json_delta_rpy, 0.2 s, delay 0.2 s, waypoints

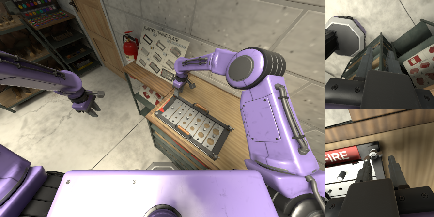R 599 -109 64, 0 -1 -100, 76 -65 0, 35. L 409 353 130, -1 0 -100, 100 -4 -1, 28. Base. Head 0 58. Camera 119 -1 628, 53 0 -85, 0 -100 0

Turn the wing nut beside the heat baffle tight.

{"right": {"position": {"x": 21.2, "y": 28.3, "z": 0.0}, "rotation": {"roll": 0.0, "pitch": 0.3, "yaw": 6.5}}, "left": {"position": {"x": -0.2, "y": 0.3, "z": 0.0}, "rotation": {"roll": 0.1, "pitch": -0.3, "yaw": 0.6}}}
